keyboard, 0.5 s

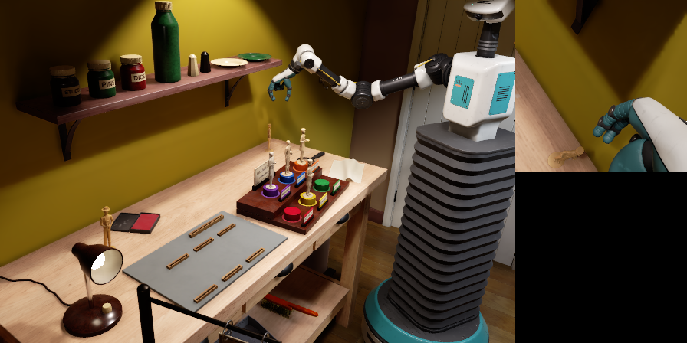R 113 536 1962, 2 100 0, -97 2 23, 44, tips 15 17 124, 24 76 125, 6 77 125, -10 40 66, -22 39 59. Base. Camera 1684, 1 42 91, 100 -2 0

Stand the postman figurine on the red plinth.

> a33 f97 w27 q19
